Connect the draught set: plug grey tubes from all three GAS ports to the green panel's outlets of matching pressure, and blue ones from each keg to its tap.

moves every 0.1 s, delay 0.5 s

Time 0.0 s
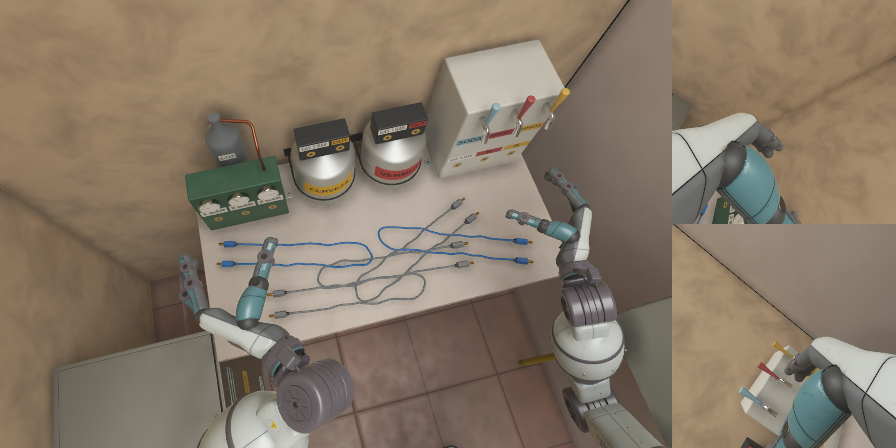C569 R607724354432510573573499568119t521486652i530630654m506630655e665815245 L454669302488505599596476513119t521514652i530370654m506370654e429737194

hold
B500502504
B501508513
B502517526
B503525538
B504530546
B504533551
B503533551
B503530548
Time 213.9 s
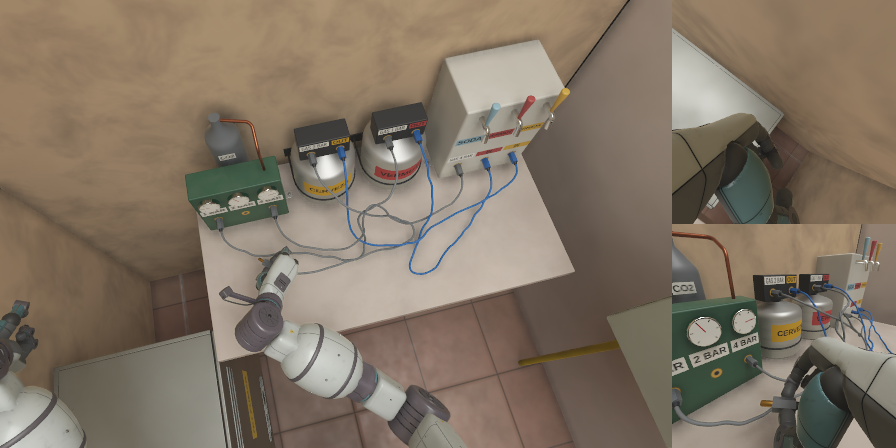C569 R454786335469584544572491568004t521539633i528569634m509556579e544788240 L334735290491558581528423558017t524468633i525416635m509446593e397746182

R482511529501520499500
R482510530501518499500e453453525
R487508528501511499500t508523488e469458527
R493505523e484471520
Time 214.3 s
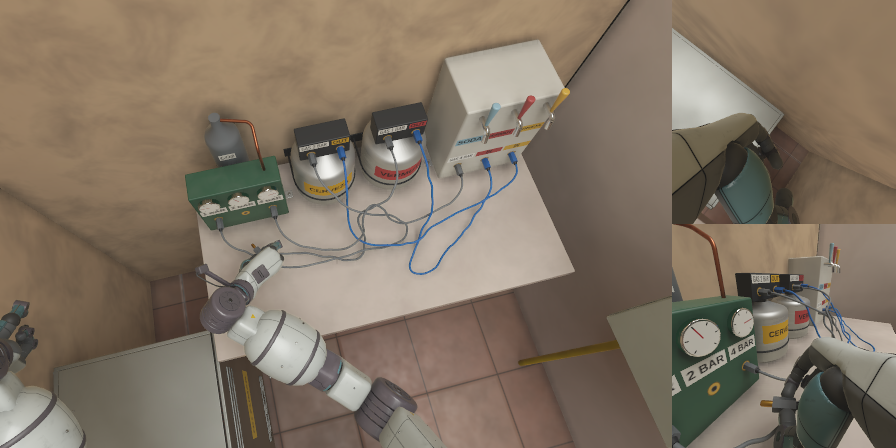C569 R447790344485584553589488545004t521539633i528569634m509556579e523780244 L334735290491558581528423558017t524468633i525416635m509446593e397746182

R498504512e494488509
hold
R500500500t508522489i503483490
Rt507518492i502486493m500500499
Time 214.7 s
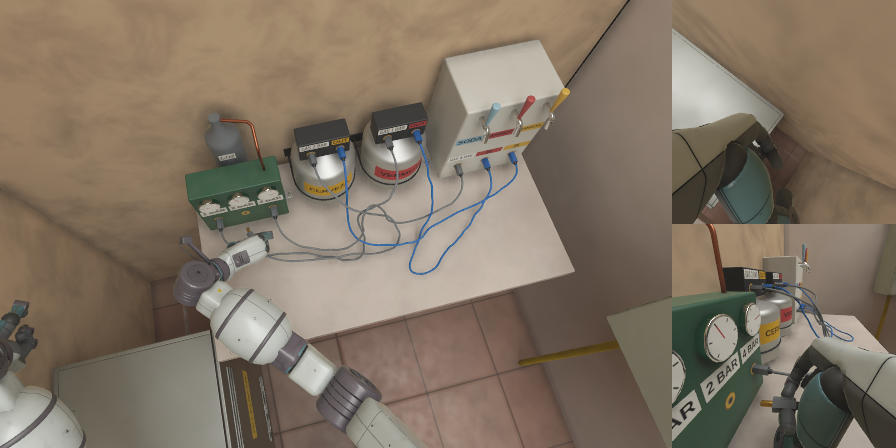C569 R440794356501583556597486518004t521539633i528569634m509556579e502765251 L334735290491558581528423558017t524468633i525416635m509446593e397746182

R499501501500501500500t506514494i501490495m500500498
R497502506499505498500t505511495i501493496e486479509
R495502511499508496500e474459516
R497500512499506496500t505513495i502491496m500500501e478462515
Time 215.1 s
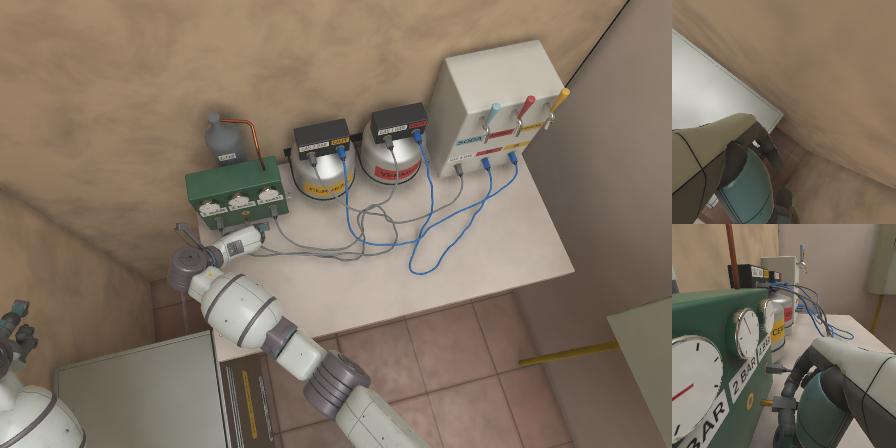C569 R439795363504582556598485514004t522539633i528569634m509556579e498757256 L334735290491558581528423558017t524468633i525416635m509446593e397746182

R500502508t504515493i502489495e490479509
R501503504e500494506
R499499505501499502500e502498505
R497498506502498502500t504517492i502487493e504501503
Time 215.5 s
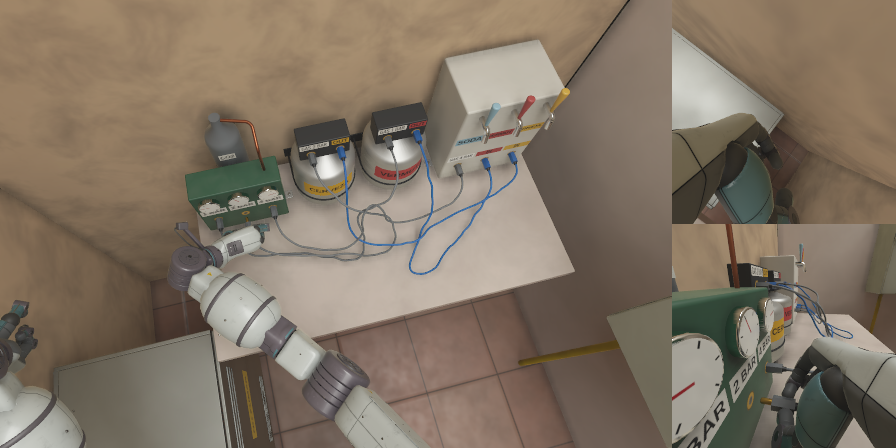C569 R438796363506583556598485512005t523538634i527570634m509556577e496754258 L334735290491558581528423558017t524468633i525416635m509446593e397746182

R497498507503497502500t505519491i503485492e505503501
Rt506521490i504483491e504503501
R499498503501499501500t507523488i504481489
Rt507523489
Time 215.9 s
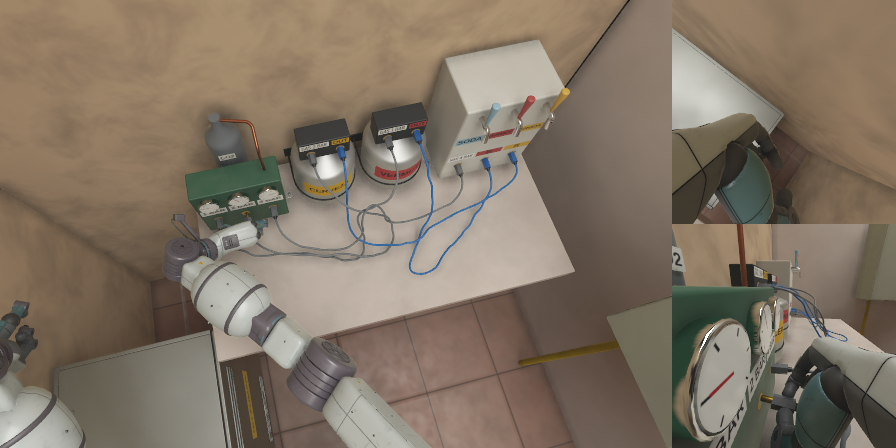C569 R438796367512583555598481507005t524538633i527570634m509556578e490744262 L334736289491558581528423558017t524468633i525416635m509446593e397746182

hold
hold
R498499505
R497499507501500501500
